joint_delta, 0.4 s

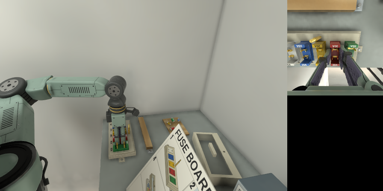R joints -90 106 74 127 68 92 -15, 560 139 44, 1 0 -100, -42 -91 0, 23. Torso joints 583. Base. Camera 336 -334 524, 53 71 -46, 81 -59 2

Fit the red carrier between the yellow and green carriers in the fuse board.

R498502496501497502500477 B500500500
